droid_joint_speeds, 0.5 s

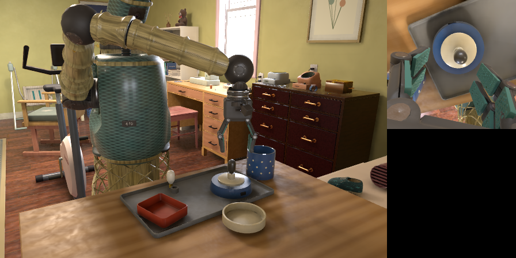R joints 124 -9 67 80 128 72 89, 655 332 141, 4 0 -100, -23 -97 -1, 75. Torso joints 458. Camera 1493 42 443, -95 18 -27, 18 98 0

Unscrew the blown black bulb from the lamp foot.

[0.05, 0.00, -0.11, -0.03, 0.16, -0.02, 0.57, 0.56, 0.000]
